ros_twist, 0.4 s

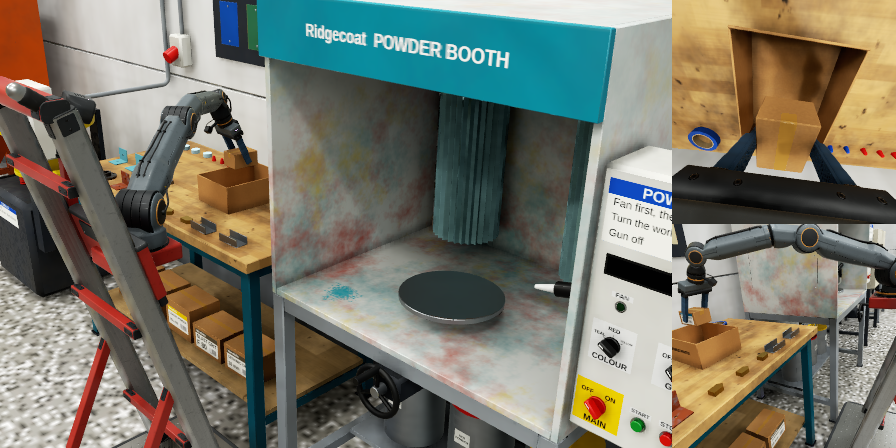R 772 506 1037, 40 -2 -92, 6 100 0, 80. Camera -923 -1823 1923, 64 67 -38, 72 -69 0

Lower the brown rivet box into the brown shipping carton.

twist: {linear: {x: 0.004, y: 0.004, z: -0.010}, angular: {x: -0.02, y: -0.01, z: 0.00}}
gripper: {position: 0.070}
